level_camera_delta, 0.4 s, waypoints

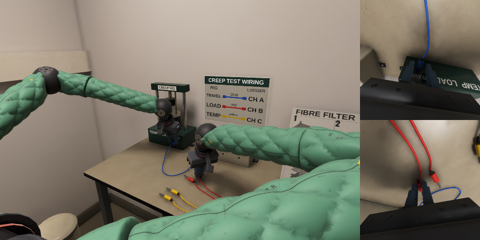R 59 484 724, -12 94 32, -94 0 -35, 13. L -53 449 973, 18 94 29, -84 0 54, 29. Base. Camera 1388, -1 33 95, 100 4 0

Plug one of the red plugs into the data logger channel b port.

R520460510500554500487 L490460420500462500500 B500500500
